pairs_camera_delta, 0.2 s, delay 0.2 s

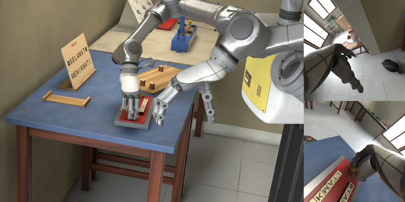R -71 48 1820, -8 92 39, 9 40 -91, 16, tips 16 34 133, 26 68 135, 7 65 135, -11 47 60. L 76 36 1148, -8 91 40, 98 1 18, 104, tips 9 10 133, 25 -112 135, 6 -113 135, -11 -113 131. Base. Camera 815, 9 -91 -40

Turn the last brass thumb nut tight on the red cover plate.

R: position x=+0 y=+0 z=+0 grip=-4 thumb thumb_x=+0 thumb_y=+1 thumb_z=+0 index index_x=+0 index_y=+0 index_z=+0 middle middle_x=+0 middle_y=+0 middle_z=+0 ring ring_x=+0 ring_y=+0 ring_z=+0 | L: position x=+0 y=+0 z=+0 rotation rx=+0.1 ry=+0.0 rz=+0.0 | base forward=+0 left=+0 turn_left=+0.0
